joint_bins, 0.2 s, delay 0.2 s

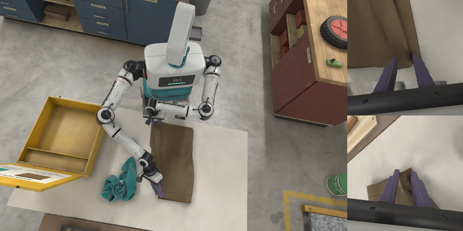R joints 91 35 -109 78 -114 35 -68, 705 -169 40, 64 21 -74, -55 -55 -63, 28. L joints 84 -17 -94 92 85 -97 92, 266 -119 29, 5 15 -99, -31 -94 -16, 36. Torso joints 305. Base. Camera 786 -243 1330, -39 17 -90, 17 98 11

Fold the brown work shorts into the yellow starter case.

128 128 128 128 128 128 127 56 128 128 128 128 128 128 128 71 128 128 128 128
